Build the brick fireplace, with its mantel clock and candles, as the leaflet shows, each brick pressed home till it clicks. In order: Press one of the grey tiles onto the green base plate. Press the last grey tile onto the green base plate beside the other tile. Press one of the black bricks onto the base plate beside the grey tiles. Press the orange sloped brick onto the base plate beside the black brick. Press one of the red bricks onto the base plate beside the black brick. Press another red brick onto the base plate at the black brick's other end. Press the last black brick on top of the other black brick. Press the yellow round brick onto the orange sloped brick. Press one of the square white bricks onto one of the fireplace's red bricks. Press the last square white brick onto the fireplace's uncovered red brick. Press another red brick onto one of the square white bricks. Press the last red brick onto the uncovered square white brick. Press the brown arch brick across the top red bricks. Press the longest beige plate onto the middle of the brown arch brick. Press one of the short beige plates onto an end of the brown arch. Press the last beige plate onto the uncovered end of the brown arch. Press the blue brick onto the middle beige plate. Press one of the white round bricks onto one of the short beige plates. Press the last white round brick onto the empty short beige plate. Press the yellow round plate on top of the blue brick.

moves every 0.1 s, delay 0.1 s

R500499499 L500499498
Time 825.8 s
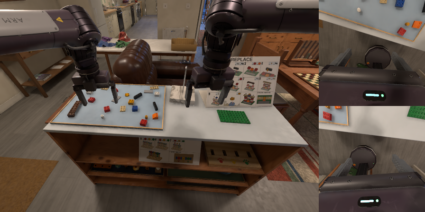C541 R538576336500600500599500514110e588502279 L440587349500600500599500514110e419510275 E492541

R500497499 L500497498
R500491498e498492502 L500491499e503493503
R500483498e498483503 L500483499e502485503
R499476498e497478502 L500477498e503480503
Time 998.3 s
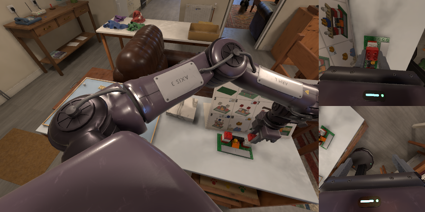C550 R629575230504600501552499414110e585498165 L604641315500600500475500403030e533546315 E554550

L498507500500499500500
L498504500
L498502500500500500500
L498502500
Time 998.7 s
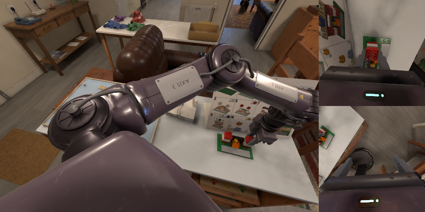C550 R629575230504600501552499414110e585498165 L604645315500600500475500403030e533548315 E554550

L497503500
L498506500
L498509501
L498509500
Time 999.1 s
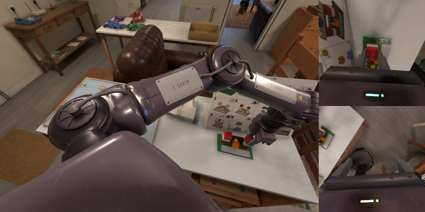C550 R629574230504600501552499414110e585499165 L604646315500600500475500403030e534549315 E554550

hold
R500500501
hold
hold
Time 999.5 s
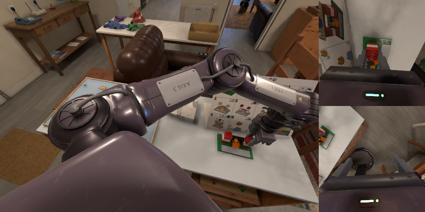C550 R629575230504600501552499414110e585499166 L605647315500600500475500403030e535550314 E554550

L497504501
L497501501500500500510
L498500500500500500507
hold
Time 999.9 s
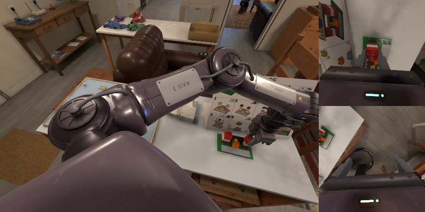C550 R629575230504600501552499414110e585499166 L604647315500600500475500403030e534550314 E554550

L497500500
hold
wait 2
L498499500
hold
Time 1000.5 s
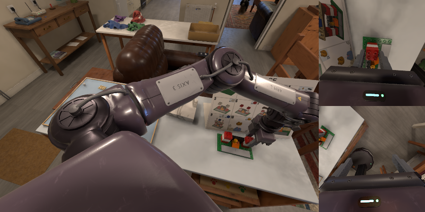C550 R629574229504600501552499414110e585498165 L604647315500600500475500403037e533550314 E554550

hold
L493486501500503500509
L486475503500506500500
L471474507500508500500e478472526
L456481509500510500500
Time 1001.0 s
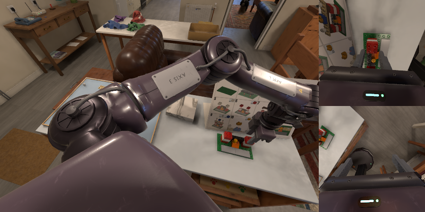C550 R629575229504600501552499414110e584498165 L600640316500600500469500405037e530545318 E554550

L448490510500510500500
L445498511500510500500
L445501511500511500500
L446502511499511501500
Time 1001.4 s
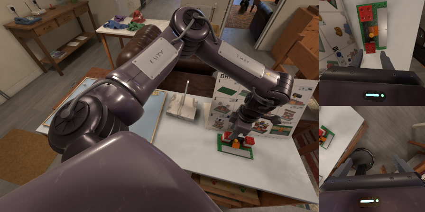C550 R629574229504600501552499414110e585498165 L578637320501600501455501411046e514536334 E554550

L446502510499511501500e461494520
L445503511500510500500e459494517
L446502511500510500500e456499516
L446502511500511500500e451509516
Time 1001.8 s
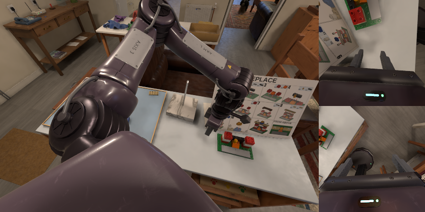C550 R629575229504600501552499414110e585499165 L555638325501600500441501419046e494533344 E554550

L446502511500511500500e448513513
L445503511500510501500e446518509
L446502511500510501500
L446502511500511501500
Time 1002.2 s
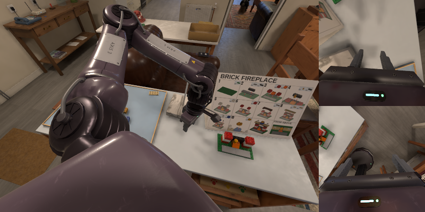C551 R629574229504600501552499414110e585498165 L531639329500600500428500430046e470538349 E554550

L446502510500511500500
L446502510500510500500
L446502510500510500500
L447503509500511501500
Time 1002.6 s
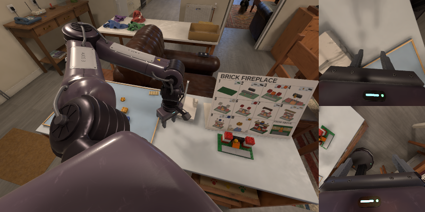C551 R629574229504600501552499414110e585499165 L508640334501600500418501443046e442547345 E554550

Re501500503 L447503509500511501500e447523464
L447502511501510500500e451509459
L442502513501511501500e453497455
L444501511501511501500e464488458
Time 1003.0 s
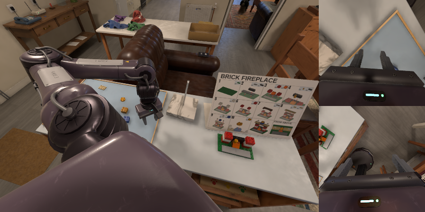C551 R629574230504600501552499414110e586499165 L484642338501600500410500457046e417557328 E554550

Re501500502 L447502510500510500500e472480461
L447502511500510500500e478471463
L447501511501511500500e484474465
L447501510501511501500e488481469
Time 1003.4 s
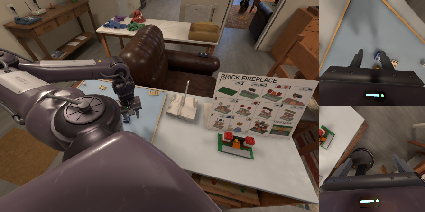C550 R630574230504600501552499414110e586499166 L461643343501600499404500472046e403549309 E554550

L447502510500511500500e490487471
L446502510500511500500e493489475
L446502510501511500500e495491478
L447502510500511500500e497491485
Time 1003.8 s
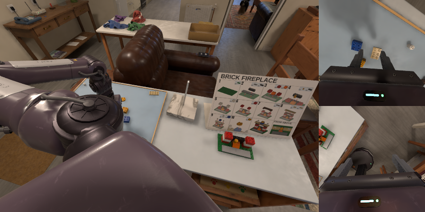C550 R630574230504600501552499414110e586499166 L437644348500600500401500488046e399542296 E554550

L448503510500510500500e499493491
L449504510501510500500e500494495
L457506508501509501500e501498501
L467508505500507501500
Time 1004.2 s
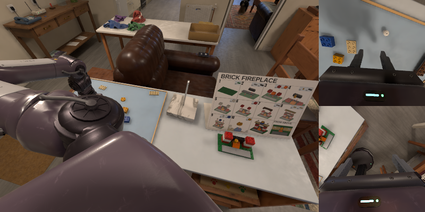C550 R630574230504600501552499414110e586499166 L415646353500600500400500504046e398538291 E554550

L481509502500505500500
L492508500
L498504499
hold
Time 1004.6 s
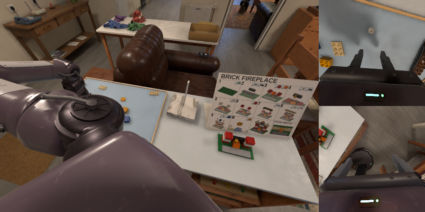C550 R630574230504600501552499414110e586499166 L408650354500600499400500510046e399539293 E554550

hold
hold
L500500499
hold
B495506500
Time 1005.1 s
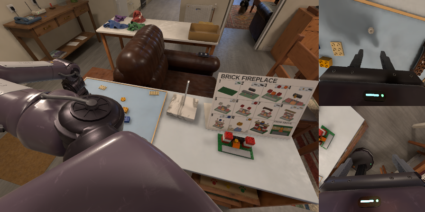C550 R630574230504600501552499414110e586499166 L407650354500600500400500510046e399539293 E554550

B486517500
B476528500
B469536501
B464542502
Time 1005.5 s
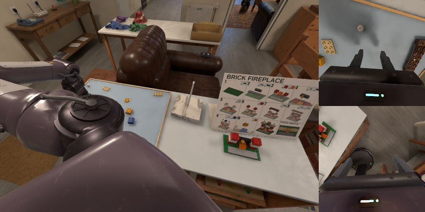C550 R629575230503600501552499414110e586499165 L406649354500600500400500510046e399539292 E554550

B462543501
B464541501
B470535501
B477527501
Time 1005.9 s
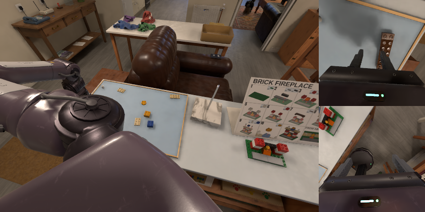C551 R630574230504600501552498414110e590499165 L408650354501600500400501510046e403539292 E554550

B486517500
hold
hold
hold
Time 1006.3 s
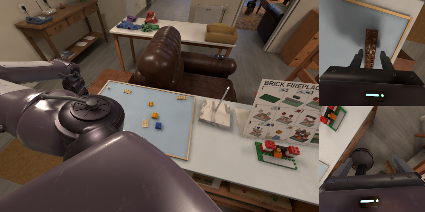C551 R631574229504600501552499414110e588499165 L409650354501600500400501510046e400538292 E554550

hold
hold
hold
hold
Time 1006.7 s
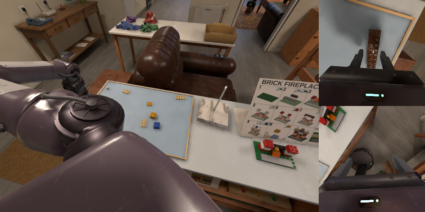C550 R630574230504600501552499414110e586499166 L407650354500600500400500510046e398539293 E554550

hold
hold
hold
L500501501
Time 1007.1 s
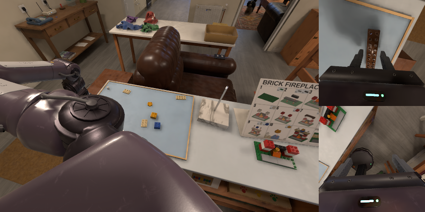C550 R630574230504600501552499414110e586499166 L407650354500600500400500510046e399539293 E554550

L500504502
L500506501
L500507500
L501508499
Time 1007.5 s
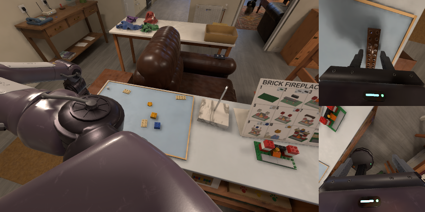C550 R630574230504600501552499414110e586499166 L408652355500600500400500510046e399539294 E554550

L500508498
L499507499
L500505499
hold
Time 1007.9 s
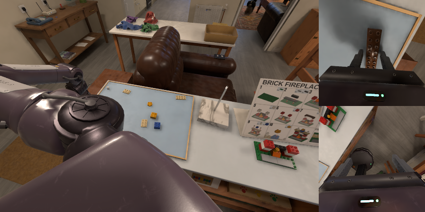C550 R630574230504600501552499414110e586499166 L408656355500600500400500510046e399541296 E554550

hold
L500499499501500500460
L500499499501500500460
L500499499500500500460
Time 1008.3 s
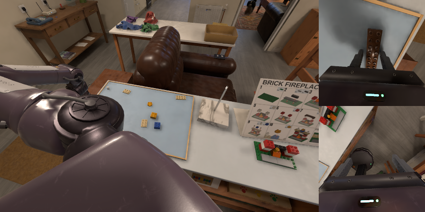C550 R630574230504600501552499414110e586499166 L408656355500600500400500510046e399541296 E554550

hold
L499499499500500500469
hold
hold
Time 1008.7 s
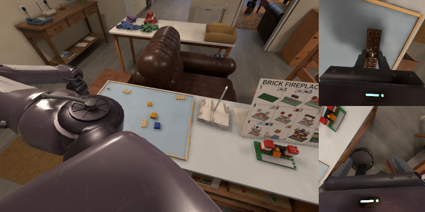C550 R630574230504600501552499414110e586499166 L408656355500600500400500510030e399541296 E554550

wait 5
L502499498
hold
hold
hold
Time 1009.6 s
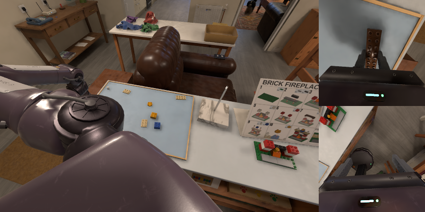C550 R630574230504600501552499414110e586499166 L408656355500600500400500510030e399541296 E554550

L505488498500497500500
L514476496500494500500e498496490
L529475491500492501500
L543481489500490500500
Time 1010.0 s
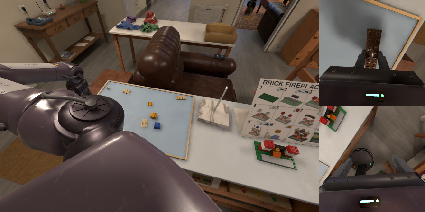C551 R630574230504600501552499414110e586499166 L411651354500600500400500505030e399540293 E554550

L549487488500489500500
L551492488500489500500e500508507
L552495488500489500500e502512514
L552495488500489499500
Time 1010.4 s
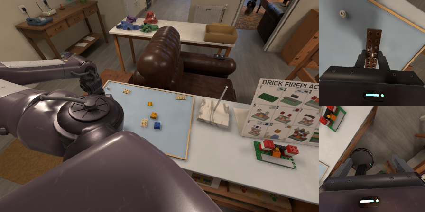C550 R630575230504600501552499414110e586499166 L431645350499600500401499489030e398541294 E554550

L552495487500489499500
L552495487500489500500
L552496488500489500500e515503537
L552497488500488500500
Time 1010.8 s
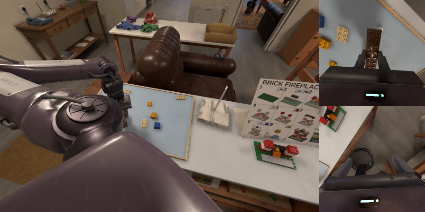C550 R630574230504600501552499414110e586499166 L455643345499600501404500473030e401545304 E554550

L552498487500488500500
L552498487500489499500
L552498488500489499500
L552498487499488500500
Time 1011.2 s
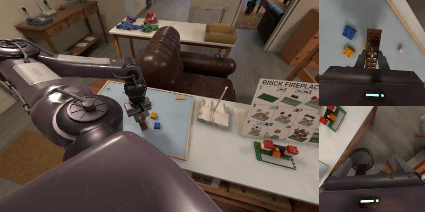C551 R630575230504600501552499414110e586499165 L478642340500600501410500456030e411548322 E554550

L552497487500488500500
L552495487500489500500
L551493488500489500500
L551492488500488500500
